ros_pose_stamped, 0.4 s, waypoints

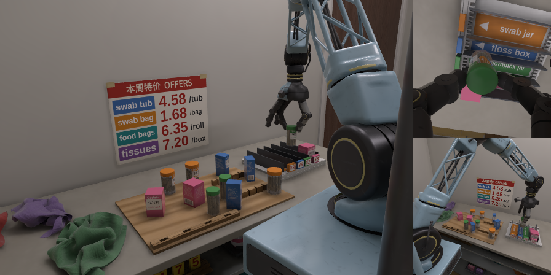R 579 -445 193, 2 1 -100, 100 7 2, 37, tips 0 -31 176, 30 95 176, 0 29 178, -30 95 176. Camera -156 552 499, 76 -58 -28, -62 -79 -4
pose: {position: {x: 0.5788, y: -0.4454, z: 0.1930}, orientation: {x: 0.682, y: 0.731, z: 0.010, w: 0.003}}
gripper: {position: 0.0366}
thumb: {thumb_x: 0.0000, thumb_y: -0.0313, thumb_z: 0.1759}
index: {index_x: 0.0303, index_y: 0.0952, index_z: 0.1763}
middle: {middle_x: 0.0000, middle_y: 0.0286, middle_z: 0.1781}
ring: {ring_x: -0.0303, ring_y: 0.0945, ring_z: 0.1763}

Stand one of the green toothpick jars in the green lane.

pose: {position: {x: 0.5714, y: -0.4831, z: 0.1848}, orientation: {x: 0.639, y: 0.769, z: 0.011, w: 0.006}}
gripper: {position: 0.0221}
thumb: {thumb_x: 0.0000, thumb_y: -0.0229, thumb_z: 0.1739}
index: {index_x: 0.0303, index_y: 0.0948, index_z: 0.1765}
middle: {middle_x: 0.0000, middle_y: 0.0147, middle_z: 0.1742}
ring: {ring_x: -0.0303, ring_y: 0.0946, ring_z: 0.1762}
